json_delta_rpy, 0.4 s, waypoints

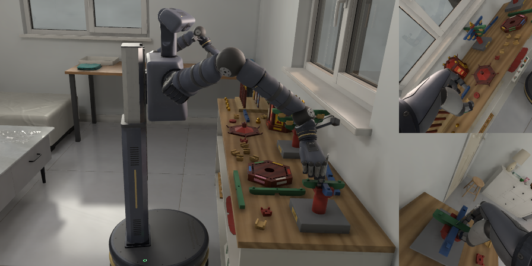R 491 -637 151, 14 -3 -99, -15 -99 1, 8, tips 16 30 124, 16 61 126, 6 45 62, -10 43 56, -22 42 51. L 339 399 331, 0 0 -100, -83 56 0, 21, tips 15 -22 124, 15 -72 125, 7 -44 74, -10 -40 66, -22 -39 59. Base. Camera -74 -1596 694, 16 92 -35, 99 -16 3

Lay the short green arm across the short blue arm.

{"right": {"position": {"x": -21.7, "y": 7.4, "z": 30.6}, "rotation": {"roll": -0.2, "pitch": -0.9, "yaw": 5.0}, "grip": 0.26, "thumb": {"thumb_x": -1.2, "thumb_y": -10.1, "thumb_z": 0.1}, "index": {"index_x": -1.1, "index_y": 11.8, "index_z": -0.6}, "middle": {"middle_x": 0.0, "middle_y": -0.8, "middle_z": 7.1}, "ring": {"ring_x": 0.1, "ring_y": -1.5, "ring_z": 6.0}, "little": {"little_x": 0.5, "little_y": -2.1, "little_z": 3.6}}, "left": {"position": {"x": 0.3, "y": -0.4, "z": 0.1}, "grip": 0.21, "thumb": {"thumb_x": 0.2, "thumb_y": 0.8, "thumb_z": -0.3}, "index": {"index_x": -0.3, "index_y": 0.0, "index_z": 0.3}, "middle": {"middle_x": 0.0, "middle_y": 0.3, "middle_z": -0.2}, "ring": {"ring_x": 0.0, "ring_y": -0.1, "ring_z": -0.1}, "little": {"little_x": 0.2, "little_y": 0.0, "little_z": -0.3}}}
